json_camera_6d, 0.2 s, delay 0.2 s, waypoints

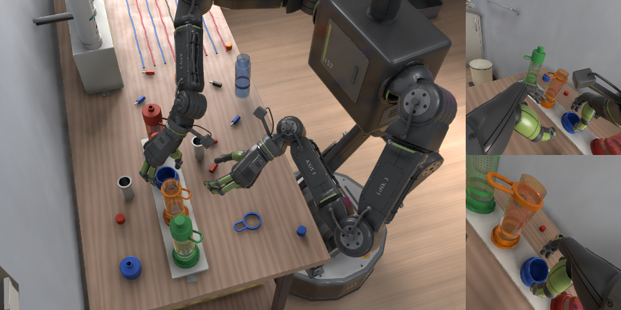R -183 48 1279, -2 57 82, -81 47 -35, 63, tips 15 8 124, 24 85 125, 6 86 125, -10 41 64, -22 40 58. L -46 45 1212, -80 16 58, 25 -78 57, 62, tips 15 -9 125, 24 -85 125, 6 -85 125, -10 -40 66, -21 -39 60. Base. Camera 1120, 0 -58 -81
{"right": {"position": [-0.183, 0.048, 1.279], "rotation": [0.585, 0.669, -0.458, -0.811, 0.472, -0.347], "gripper": 0.063, "thumb": [0.015, 0.008, 0.124], "index": [0.024, 0.085, 0.125], "middle": [0.006, 0.086, 0.125], "ring": [-0.010, 0.041, 0.064], "little": [-0.022, 0.040, 0.058]}, "left": {"position": [-0.046, 0.045, 1.212], "rotation": [-0.541, -0.600, -0.589, 0.254, -0.784, 0.566], "gripper": 0.062, "thumb": [0.015, -0.009, 0.125], "index": [0.024, -0.085, 0.125], "middle": [0.006, -0.085, 0.125], "ring": [-0.010, -0.040, 0.066], "little": [-0.021, -0.039, 0.060]}, "base": [0.000, 0.000, 0.000]}

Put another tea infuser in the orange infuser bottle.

{"right": {"position": [-0.214, 0.024, 1.223], "rotation": [0.581, 0.672, -0.460, -0.814, 0.468, -0.345], "gripper": 0.049, "thumb": [0.015, 0.016, 0.124], "index": [0.024, 0.079, 0.125], "middle": [0.006, 0.080, 0.125], "ring": [-0.010, 0.040, 0.066], "little": [-0.022, 0.040, 0.059]}, "left": {"position": [-0.046, 0.045, 1.212], "rotation": [-0.541, -0.601, -0.588, 0.254, -0.784, 0.567], "gripper": 0.061, "thumb": [0.015, -0.009, 0.125], "index": [0.024, -0.086, 0.125], "middle": [0.006, -0.085, 0.125], "ring": [-0.010, -0.040, 0.066], "little": [-0.021, -0.040, 0.059]}, "base": [0.000, 0.000, 0.000]}
